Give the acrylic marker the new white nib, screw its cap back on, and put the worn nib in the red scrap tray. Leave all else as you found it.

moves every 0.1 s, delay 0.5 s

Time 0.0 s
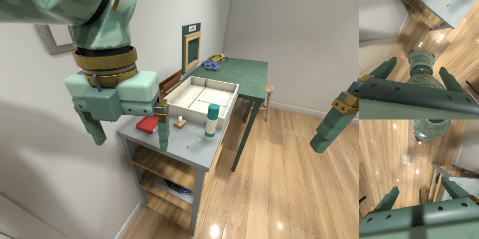C537 R569545287499600500401499514110e624517249 L477551298500600500599500488110e405501288

hold
B502498495
B506493481
R501500500 L501500500 B511486463
B515481449
B517478442
L501499499 B517478442
B516480448
B512485460
B507492478
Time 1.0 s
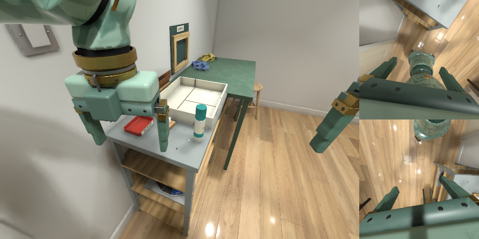C537 R569545287500600500401500514110e625517249 L478551298501600500599499488110e406501288

hold
hold
hold
hold
hold
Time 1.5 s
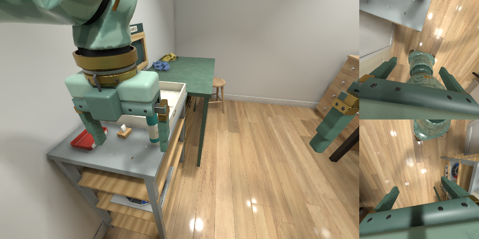C537 R569545287499600500401499514110e622517250 L477551297500600500599500488110e403501287

hold
hold
R495502503499500502465 L500500502500505500460
R489504508497500505500 L500501506500511500460
R479508514494501509500 L498502512500520500466
